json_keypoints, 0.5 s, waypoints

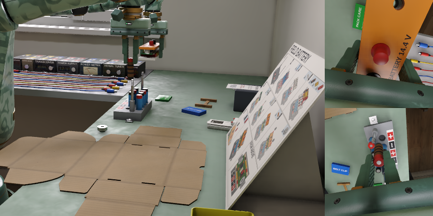R 496 -5 182, 1 0 -100, -90 43 -1, 17. L 629 242 165, 0 -1 -100, -90 44 -1, 59. Base. Camera 240 -1140 352, 29 92 -26, 96 -29 3
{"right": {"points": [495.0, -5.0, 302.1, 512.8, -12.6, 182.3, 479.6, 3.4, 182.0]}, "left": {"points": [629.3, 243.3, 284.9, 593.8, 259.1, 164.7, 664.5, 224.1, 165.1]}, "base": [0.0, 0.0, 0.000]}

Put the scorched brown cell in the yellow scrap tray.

{"right": {"points": [491.8, -118.6, 322.2, 501.6, -122.9, 202.2, 483.6, -114.2, 202.1]}, "left": {"points": [628.7, 241.3, 286.1, 598.2, 255.4, 165.9, 659.9, 225.1, 166.3]}, "base": [0.2, 0.4, 0.001]}
